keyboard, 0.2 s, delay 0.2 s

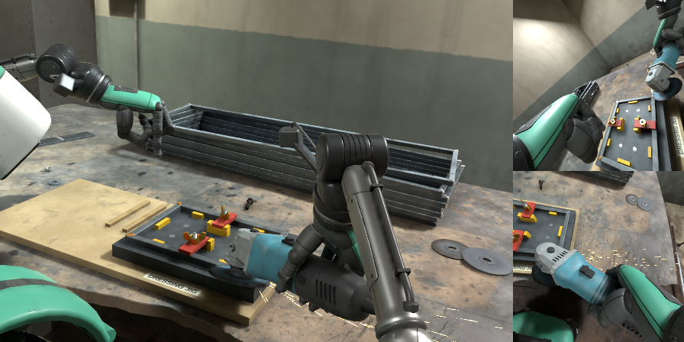R 77 373 552, -49 86 -11, 65 45 62, 26, tips 23 30 122, 18 78 124, 4 64 123, -12 64 120, -27 69 109. L -159 285 832, 34 94 5, -92 34 -18, 0, tips 21 -44 80, 18 -45 124, 6 -44 74, -10 -40 66, -23 -38 60. Base. Camera 500, 2 35 94, 100 -7 0

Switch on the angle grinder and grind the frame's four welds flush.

R> x15
